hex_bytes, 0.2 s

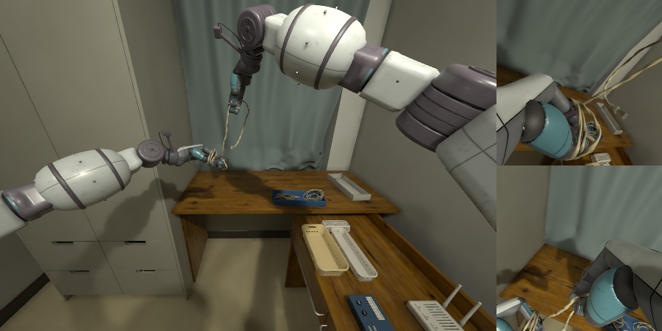R -58 44 650, -28 96 1, 0 -1 100, 0, tips 21 56 151, 31 65 156, 6 62 154. L -117 255 636, 91 40 -9, -9 0 -100, 0, tips 23 -53 153, 32 -65 156, 6 -55 151. Base. Head 0 23. Camera 770, 0 39 92, 100 0 0

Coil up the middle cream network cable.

8007FC802800800800FFF800800800800800800800800800800800800800800800FF7800800800800800800800800800800800800800800
